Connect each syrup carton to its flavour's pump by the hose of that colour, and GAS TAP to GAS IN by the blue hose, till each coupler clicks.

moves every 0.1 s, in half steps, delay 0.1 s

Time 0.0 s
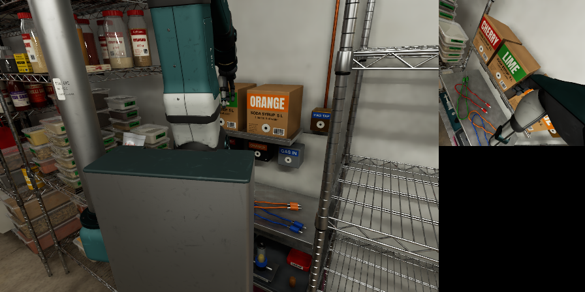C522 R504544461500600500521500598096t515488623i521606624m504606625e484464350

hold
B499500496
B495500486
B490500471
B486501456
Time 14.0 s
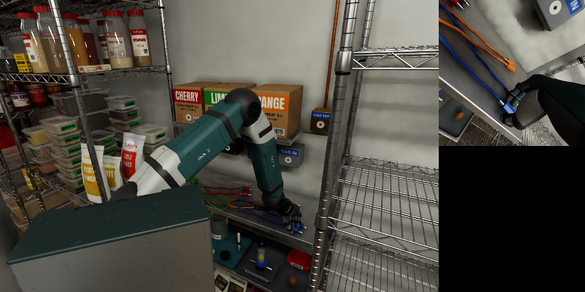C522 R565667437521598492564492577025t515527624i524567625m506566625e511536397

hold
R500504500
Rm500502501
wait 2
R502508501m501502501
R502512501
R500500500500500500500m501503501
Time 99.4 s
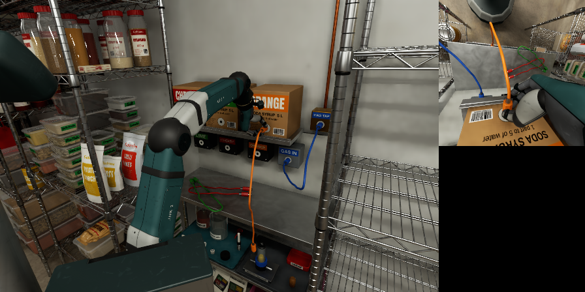C522 R539575477578545543444581516013t516535623i526564626m506562625e468548380

hold
hold
hold
hold
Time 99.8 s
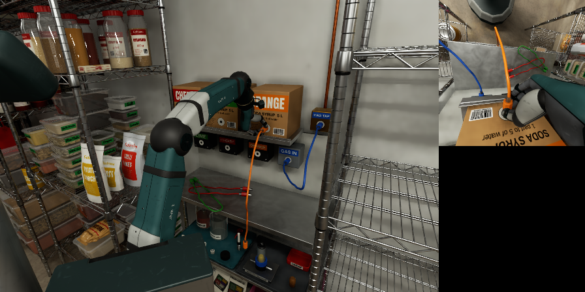C522 R540575477578546544444581516013t517536623i524565627m506562625e469549381

hold
hold
hold
hold
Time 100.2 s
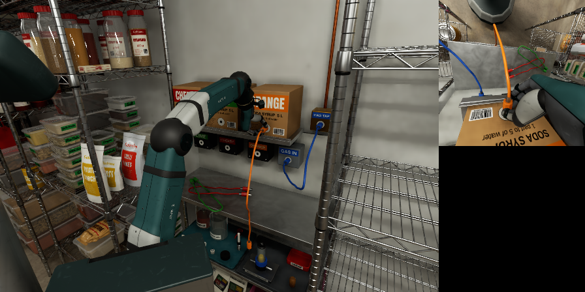C522 R540575477578546544444581516013t517536623i524565627m506562625e469549382

hold
hold
R509504512t502526489i497480493m500486494
R502502504t501513495i499490497m500493497
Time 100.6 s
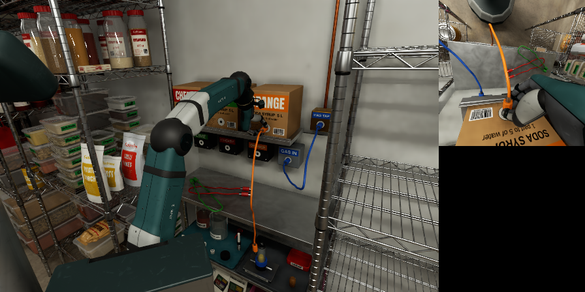C522 R540575477578546544444581516013t517536623i525565627m506562625e469549382

R497502494t500499500i499500500m500501500
R496502491t500498500i499503500m500503500
R497500494t500497500i499505500m500505500
Rt500493500i500507499m500508500
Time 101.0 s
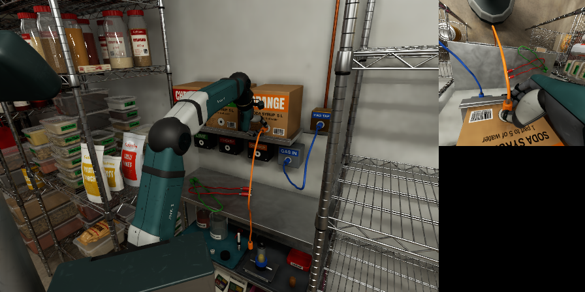C522 R539576477578545544444581516018t517532623i524567627m506564625e468548380

R494496499t499491501i500504499m500506500
R467486497502498501500t499493501i500501499m500503500
R436478490502496504500t499497501i500499500
R415492475506502506500i500498500
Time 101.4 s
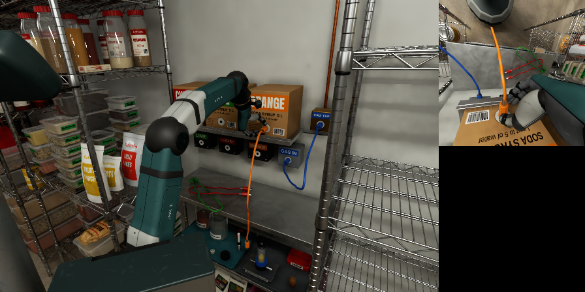C522 R535574476577546545443581516031t516524624i524572626m506570625e466547378

R409518462510512511500t499500500
R412538452514518515500
R419548452515524518500t500494500i500505500m500506500
R441556465514528520500t500492500i500508500m500508500
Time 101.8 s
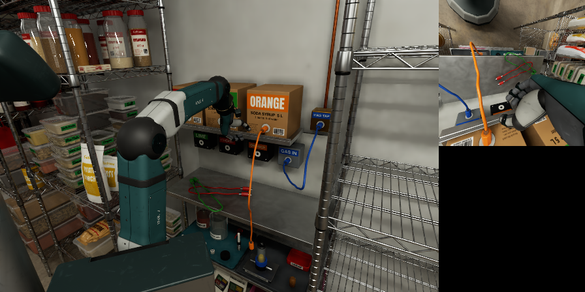C522 R518578467577548542439574528031t515524624i524570626m506570625e457543364

R466560480513530522500
R481560489512530519500
R486558489512530519500t500498500
R486558489514532520500
